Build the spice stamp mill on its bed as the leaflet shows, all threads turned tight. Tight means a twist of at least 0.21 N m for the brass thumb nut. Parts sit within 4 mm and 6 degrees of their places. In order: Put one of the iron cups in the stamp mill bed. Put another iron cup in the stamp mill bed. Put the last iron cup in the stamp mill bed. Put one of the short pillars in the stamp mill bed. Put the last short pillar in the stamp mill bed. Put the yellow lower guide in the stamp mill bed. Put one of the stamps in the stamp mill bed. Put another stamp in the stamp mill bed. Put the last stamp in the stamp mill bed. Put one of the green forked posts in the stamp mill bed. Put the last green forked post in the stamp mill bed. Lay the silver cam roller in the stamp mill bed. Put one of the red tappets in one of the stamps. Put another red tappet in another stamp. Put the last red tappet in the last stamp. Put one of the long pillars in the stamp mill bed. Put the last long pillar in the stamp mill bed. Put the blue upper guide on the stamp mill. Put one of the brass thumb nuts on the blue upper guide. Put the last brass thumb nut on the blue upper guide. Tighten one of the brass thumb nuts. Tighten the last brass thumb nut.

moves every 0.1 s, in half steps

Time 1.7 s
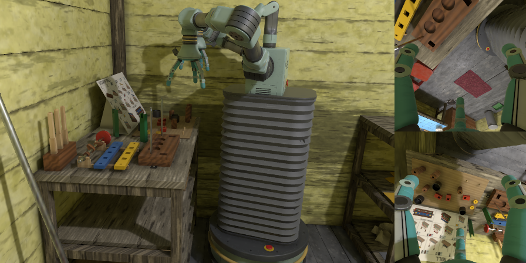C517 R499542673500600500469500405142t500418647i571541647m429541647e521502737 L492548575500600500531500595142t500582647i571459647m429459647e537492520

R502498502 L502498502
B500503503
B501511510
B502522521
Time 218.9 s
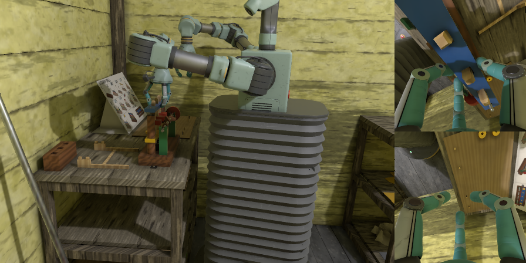C517 R487550664500600500434500575040t500472646i524514647m476514647e549500696 L463572578494600501401494509033t500538647i512488643m486488643e458514507

hold
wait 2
Li500515496m500512497
hold
hold
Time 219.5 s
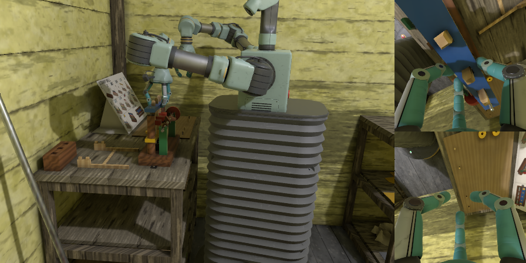C517 R486550664500600500434500575040t500472646i524514647m476514647e549500696 L463572578494600500401494509033t500538647i512488643m486488643e458514507

L504498497
L506500497502500500500i501515497
L506504497504500499500
L501506496508500501500
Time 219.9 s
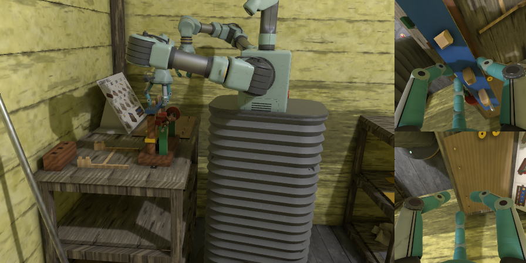C517 R486551664500600500434500575040t500472646i524514647m476514647e549500696 L463573578494600501401494509034t500538647i513488643m486488643e458514507

L499508496510500500500
L499504496510500500500
hold
L502498498t500478493m499513497
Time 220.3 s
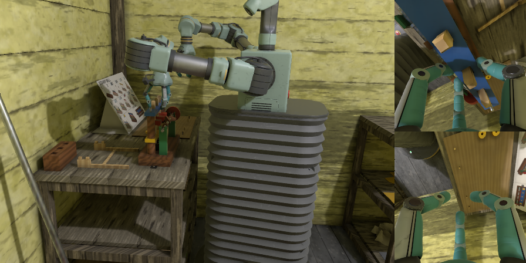C517 R486550664500600500434500575040t500472646i524514647m476514647e549500696 L463574577494600506401494508034t500538647i513488643m486488643e458517504

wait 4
L501500496
hold
hold
R479520485500504500500t500499500i501500500m499501500 Lt500488497i500507499m501505499
R457546473500506500500 Lt500499500i500501500m500501500
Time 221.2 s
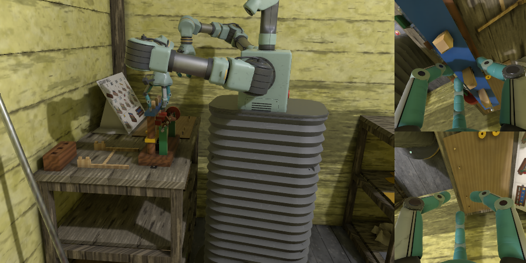C517 R486551664500600500434500575040t500472646i524514647m475514647e548500696 L463574577494600506401494508034t500538647i513488643m486488643e458517504

R428578458500510500500 Lt500501500i501499500m499499500
R414592450500512500500 L499494496t500502500i503499500m497499500
R405602444500514500500 L499472492500500500500t500503499i504499500m496498500
R405602444500514502500 L497446480t500504500i510497502m490496502
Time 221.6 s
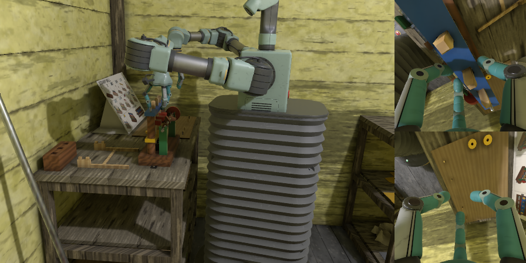C517 R472566656501600500439501579042t500471646i525514647m475515647e533506691 L462573577494600506401494508040t500541647i514486643m483486643e458517503

R405604444500514502500 L488428445500500500500t500502500i518494503m484494503
R407604443500514502500 L481428406498500498500t500498500i517495503m487496503
R407606443500516502500 L473438373t500495500i510497502
R409610447500516502500 L469448357497500496500t500495500
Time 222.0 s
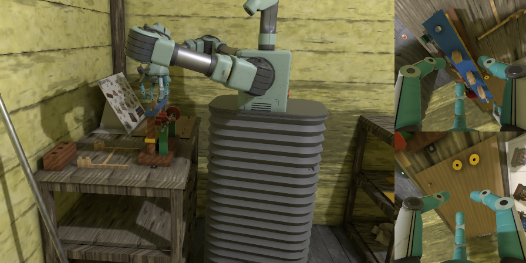C517 R455585647501600500446501584042t500471646i525514647m475515647e515516682 L459561564495600505401494508060t500541647i532481646m469481646e462509491

R419614454500514502500 L468456353
R432616461500512502500 L468458353497500496500m499500500
R457604475500510502500 L468460355
R478582488500508502500 L468458355496500499500i501500500
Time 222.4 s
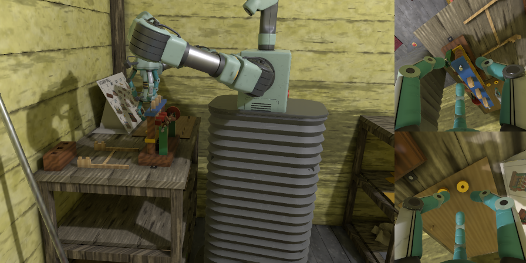C517 R442605639501600500453501588042t500471646i525514647m475515647e503529671 L453554538497600505400496508060t500538647i532481647m468481646e471506468

R493548497 L468458355496500499500
L468458355496500499500
L469458357496500499500
L467458358496500499500
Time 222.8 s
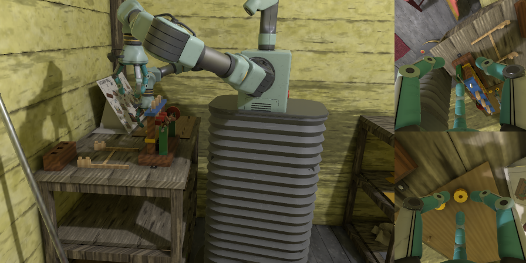C517 R441612639500600500455500589042t500471646i525514647m475515647e501533670 L447547513498600503400497508060t500538647i533481647m468481646e483505452

L467458358
L467458358495500497500
L469460359
L470460365
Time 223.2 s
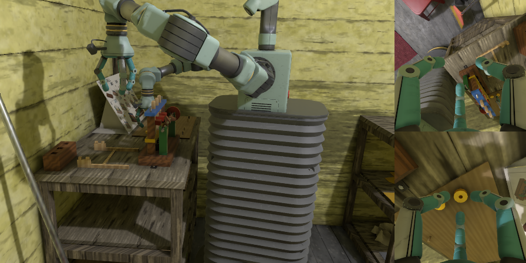C517 R441612639500600500455500589042t500471646i525514647m475515647e501533670 L441541487499600502400499508060t500538647i533481647m468481646e493504443

L476466386496500499500
L481472414
L490482453
L497490480
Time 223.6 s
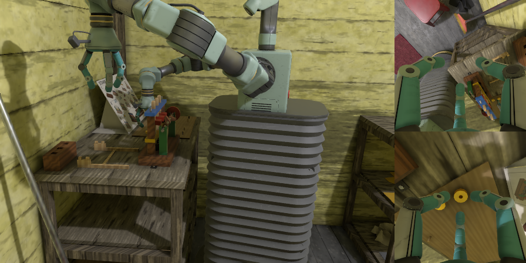C517 R441612639500600500455500589042t500471646i525514647m475515647e501533670 L437536470500600501400500508060t500538647i533481647m468481646e497501441

hold
hold
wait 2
L503496504
R505498503 L503494506
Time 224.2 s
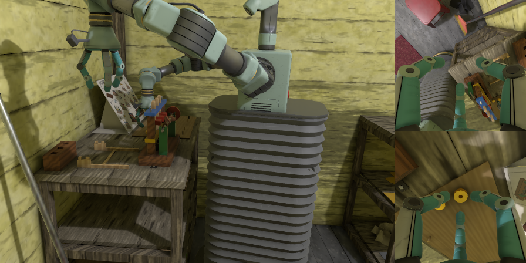C517 R441612639500600500455500589042t500471646i525514647m475515647e501533670 L437536470500600500400500508060t500538647i533481647m468481646e497501441

L503494508
hold
L505496503
R502498502
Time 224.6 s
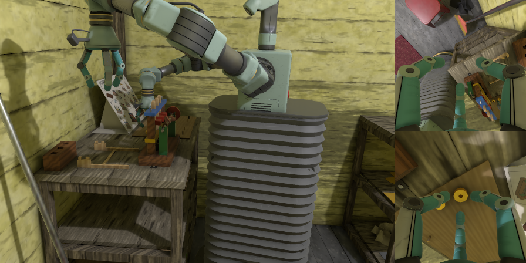C517 R441612639500600500455500589042t500471646i525514647m475515647e502533670 L437535470500600500400500508060t500538647i533481647m468481646e497501441

hold
hold
R502512502
R503532504
R503540504
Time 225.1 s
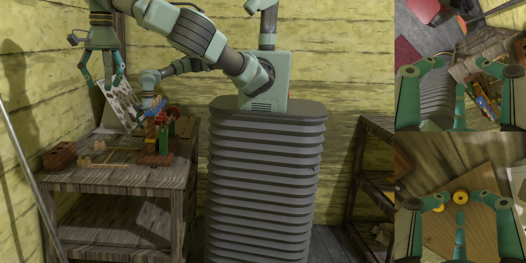C517 R441615639501600500455500589042t500471646i525514647m475515647e501535670 L437535470500600500400500508060t500538647i533481647m468481646e497501441

R503534504t500501500i499499500m502499500
R502520502t500504500i496498500m504497500
R502512502m504497500
Rt500504500i496498500m504497500
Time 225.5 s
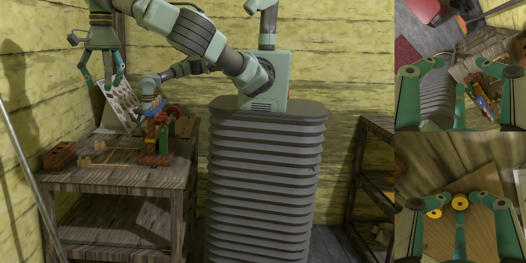C517 R441619640500600500455500589034t500475646i522512647m478512647e501538670 L437536470500600500400500508060t500538647i533481647m468481646e497501441

Rt500504500i496498500m505498500
Rt500504500i496498500m505498500
Rt500504500i496498500m505498500
Rt500502500i495497500m505497500
Rt500503499i496497498m504497498
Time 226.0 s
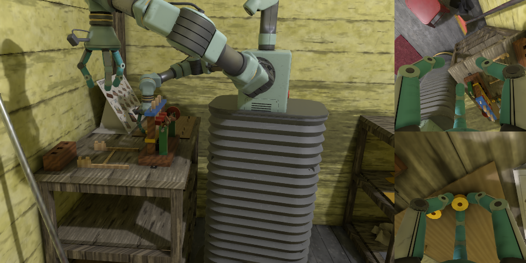C517 R441619640500600500455500589026t500479647i518511647m483510647e501538670 L437535470500600500400500508060t500538647i533481647m468481646e497501441

Rt500508497i490494495m510494495
Rt500513494i484491491m515491491
Rt500513494i484491491m516491491
Rm515491491
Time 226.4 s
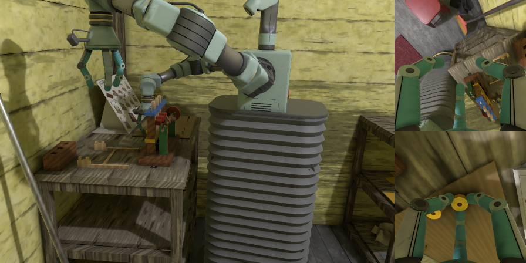C517 R441619640500600500455500589023t500480646i517510646m484510646e501538670 L437536470500600500400500508060t500538647i533481647m468481646e497501441

hold
R502496500
R502472498i485491492
R503436495
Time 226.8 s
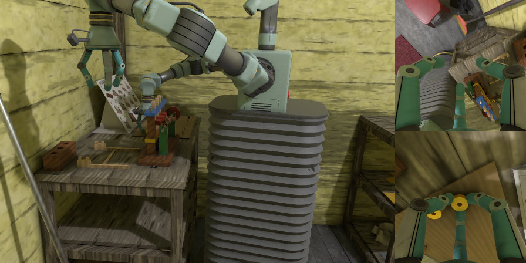C517 R441619640501600500455500589023t500480646i517510646m485510646e501538670 L437536470500600500400500508060t500538647i533481647m468481646e497501441

R503396481
R506370462
R505366434
R507374411m513490492
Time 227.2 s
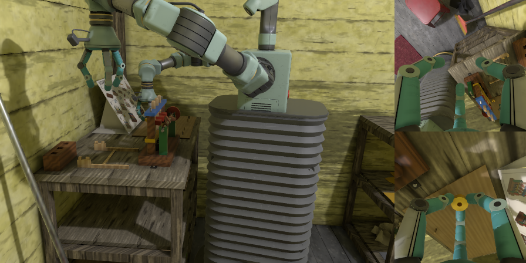C517 R441599634500600500455500589023t500480646i517510646m485510646e501525669 L437535470500600500400500508060t500538647i533481647m468481646e497501441

R506394387
R508410373
R508424362
R509432358
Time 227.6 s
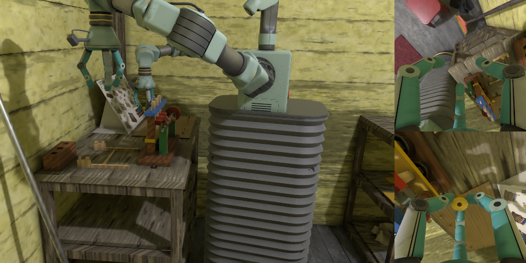C517 R442583613500600500455500589023t500479646i517510646m484509646e496515658 L437536470500600500400500508060t500538647i533481647m468481646e497501441

R509436358
R509436356
R509436356500502500500
R509438356
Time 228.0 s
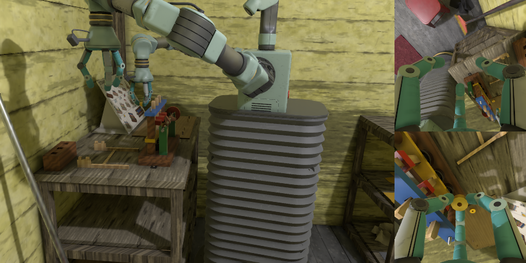C517 R443572587500600500455500589023t500479646i517510646m484509646e490508640 L437536470500600500400500508060t500538647i533481647m468481646e497501441

R509438356
R511438356
R518440363t500513494i486490492
R531446375
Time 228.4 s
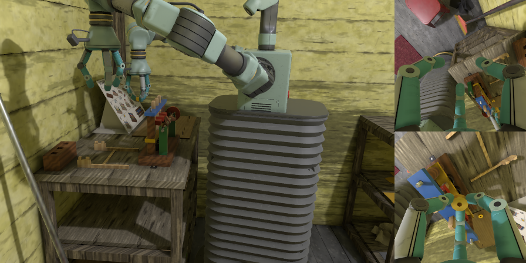C517 R445561562501600501456500590023t500479646i517510646m484509646e489502617 L437536470500600500400500508060t500538647i533481647m468481646e497501441

R550466406e506492432
R571488443
R569518476
R550538495
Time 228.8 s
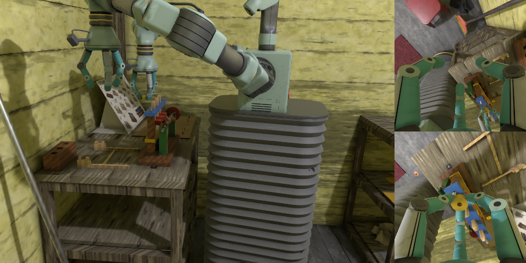C517 R454558549500600501456499590023t500479646i517509646m484509646e489501610 L437536470500600500400500508060t500538647i533481647m468481646e497500441

R526538499
R510524500
hold
hold
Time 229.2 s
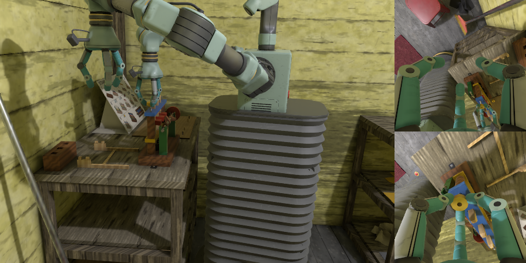C517 R457564548500600500456500590023t500479646i517509646m484509646e488504612 L437536470500600500400500508060t500538647i533481647m468481646e497501441

hold
R505496503
hold
R503498504498500500500
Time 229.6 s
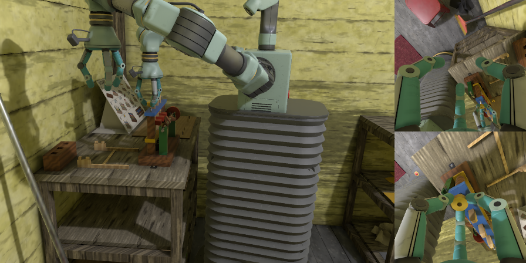C517 R457564548500600500456500590023t500479646i517509646m484509646e488504612 L437535470500600500400500508060t500538647i533481647m468481646e497501441

R503498508494500501500
R504500509m513489492
R504504509494500499500
R503508506
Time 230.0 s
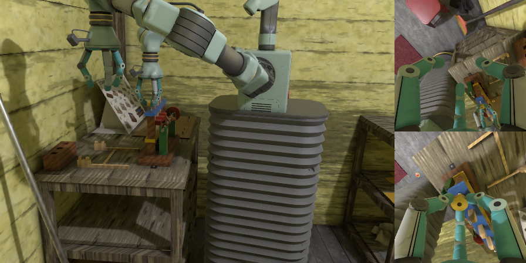C517 R457564549500600498456502590023t500479646i517509646m484509646e488505615 L437535470500600500400500508060t500538647i533481647m468481646e497501441

R502512502
R502512502
R504512501
R504512501
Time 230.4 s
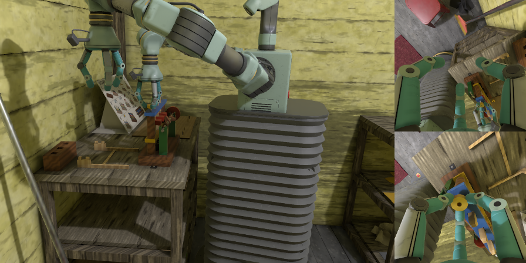C517 R457567549501600497456503590023t500479646i517509646m484509646e487507615 L437536470500600500400500508060t500538647i533481647m468481646e497501441

R504508501
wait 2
Rt500512494i488491493m511491493
Rt500506498i494496498m505496498
R505496503t500499500i500501500m499500500
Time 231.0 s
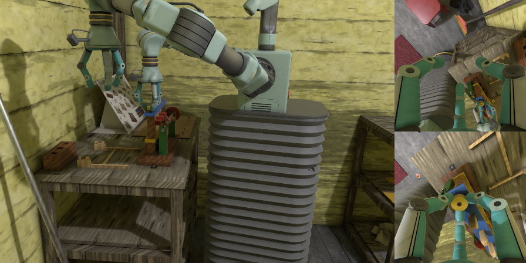C517 R457568549501600497456503590024t500479646i518509646m484509646e487507615 L437535470500600500400500508060t500538647i533481647m468481646e497501441

R505492503t500498500i501501500m498501500
R504472509t500497500i502501500m497501500
R502448524t500497500i502501500m497501500
R499438565500500502500i502501499m498501500
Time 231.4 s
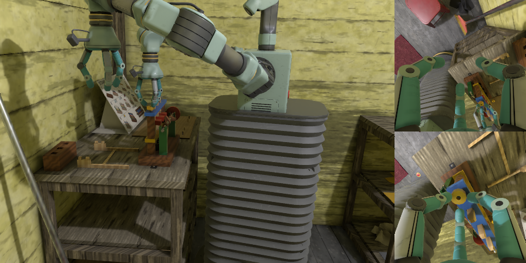C517 R457563551501600497456503590030t500475647i520511647m481510646e488505616 L437536470500600500400500508060t500538647i533481647m468481646e497501441

R499446608t500497500i503502500m496503500
R499464644t500497500i505503500m495504500
R498476661502500500500
R499484665m497502500
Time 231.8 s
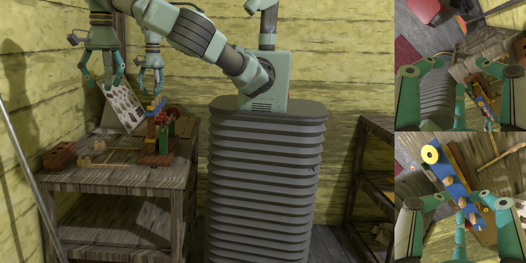C517 R456557576500600497456503590040t500472647i524514646m476514646e492499635 L437535470500600500400500508060t500538647i533481647m468481646e497501441

R498484663i501501500
R498484663
R498486663502500500500
R499492665
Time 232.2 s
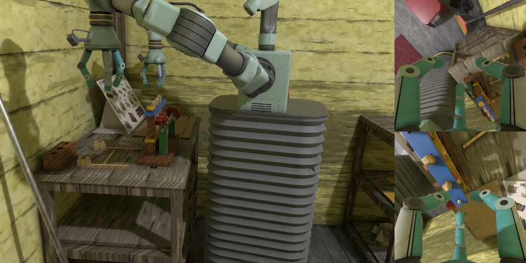C517 R455555604500600498456502590041t500471647i525514646m475514646e501498656 L437536470500600500400500508060t500538647i533481647m468481646e497501441

R498504663
R499534655502500500500
R500566638e535550573
R500604606e519572560
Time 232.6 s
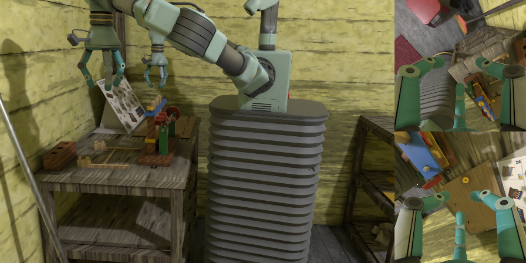C517 R455562630500600498456502590041t500471647i525514646m475514646e511501672 L437535470500600500400500508060t500538647i533481647m468481646e497501441

R500632571502498500500e506586546
R500650536e490592526
R503658516e484598515
R503660504502500502500
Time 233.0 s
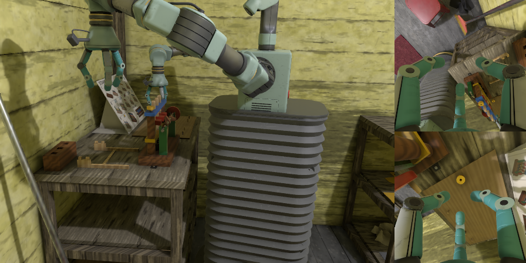C517 R454588637501600499455501589041t500471647i525514646m475514646e511516678 L437536470500600500400500508060t500538647i533481647m468481646e497501441

R504654499
R504628499
R504598499
R502554502
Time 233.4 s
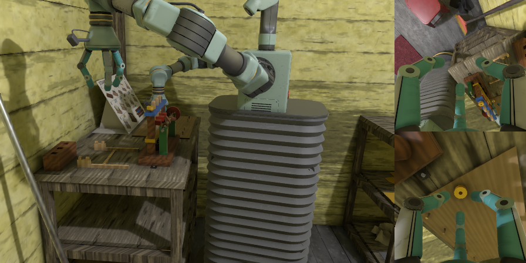C517 R455610637501600500455500589041t500471647i525514646m475514646e509531678 L437536470500600500400500508060t500538647i533481647m468481646e497501441

R502524500
hold
hold
hold
R503516504
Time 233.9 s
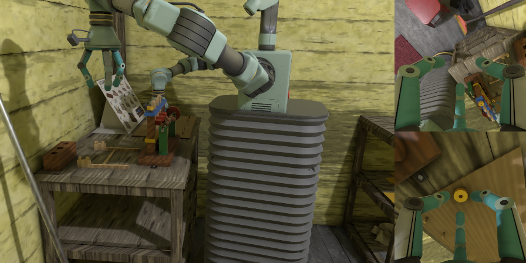C517 R454612637500600500455500589041t500471647i525514646m475514646e508533678 L437535470500600500400500508060t500538647i533481647m468481646e497501441

R503534504
R503542504
R502532502t500505500i496498500m503498500
R502518502
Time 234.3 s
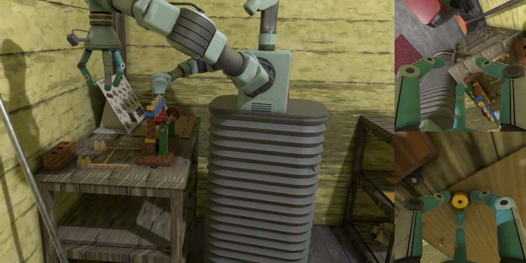C517 R454618637500600500455500589040t500473647i524514647m476514646e508537678 L437536470500600500400500508060t500538647i533481647m468481646e497501441

Rt500505500i496498500m503498500
Rt500505500i496498500m504498500
R502498502t500505500i496498500
Rt500505500i496498500m504498500
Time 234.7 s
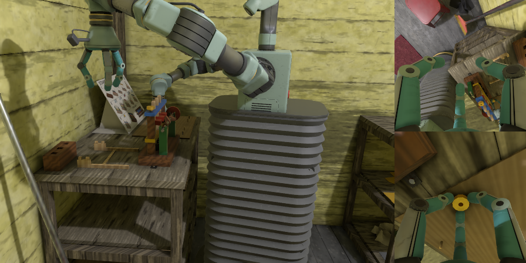C517 R454619637500600500455500589028t500479647i519511647m480512646e508538678 L437535470500600500400500508060t500538647i533481647m468481646e497501441

Ri496497500m504498500
Rt500501499i499499499m499500500
Rt500506497i493496496m506496497
Rt500511495i487492493m512493494
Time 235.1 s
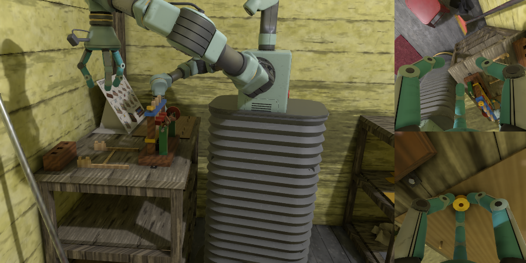C517 R454619637500600500455500589025t500481647i518511646m481511646e508538678 L437535470500600500400500508060t500538647i533481647m468481646e497501441

Rt500514493i484490491m516491491
Rt500513494m516491492
hold
hold
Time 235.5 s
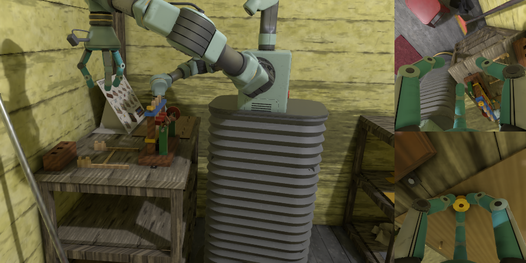C517 R454619637500600500455500589023t500482646i517510646m482511646e508538678 L437536470500600500400500508060t500538647i533481647m468481646e497501441

R502462500i484492492 L512502532500478500500t500492500i493504500m507504500
R502424500 L520510566500454500500t500488500i490506500m510506500
R502380500 L528518603500428500500t500498500i497502500m502501500
R506362497 L534520620500412500500t500498500i498501500m501501500
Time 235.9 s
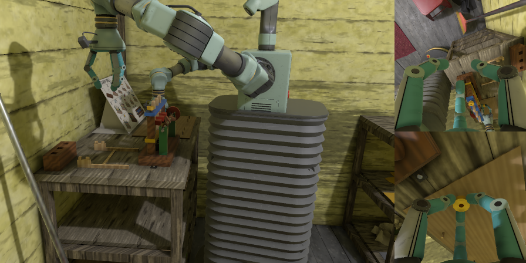C517 R454609637500600500455500589023t500482646i517510646m482511646e509531679 L439537479500600500401500486044t500530647i526485647m474485647e495502442

R506350487 L538522631500404500500t500497499i497502499m502501499
R508350476500498500500 L538524633500400500500t500498500i498501500m501501500
R511358459500472500500 L538524633500400500500t500497499i496503499m504502499
R516368442500438500500 L538524633502398500500t500500501i500500501m500500501
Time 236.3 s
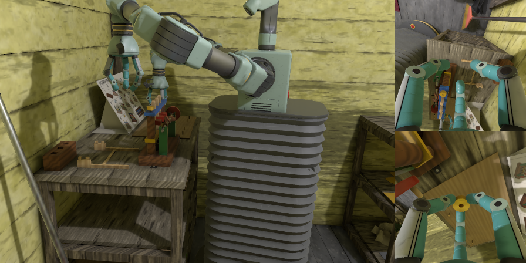C517 R455584634500600500452500588023t500482646i517510646m482511646e510516678 L445542502500600499425499434041t500528646i524486646m475486646e486506449

R521380421500404500500 L538524635502398500500t500497499i497502499m503502499
R526392406502384500500 L539526637502396500500t500491497i489506496m511506496
R527414398502380500500 L539530637500396500500t500499500i499500500m501500500
R527436400500388498500 L539534637500394500500t500497500i495503499m504502499e422548611
